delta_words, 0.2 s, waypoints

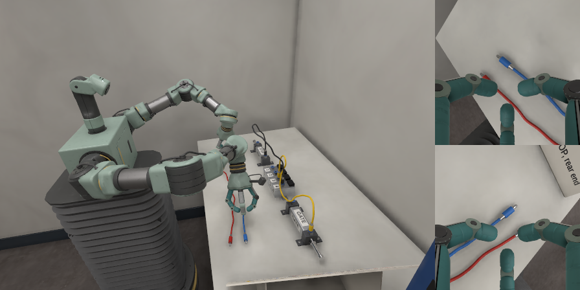R 38 628 596, 5 87 -49, -89 -18 -42, 28, tips 0 -22 133, 19 11 132, -19 11 132. L -22 626 1110, -16 87 47, 98 21 -5, 28, tips 0 22 133, 19 -11 132, -19 -11 133. Base. Camera 718, -5 49 87, 100 9 0

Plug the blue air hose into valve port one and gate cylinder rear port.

R left 2 down 24 near 6 tipnear 7 ccw 5 tipleft 4t500500501i500500500m499500500 L left 8 down 28 away 18 tipaway 5 cw 3 tipleft 5 close 1i500500500m500500500 B500500500
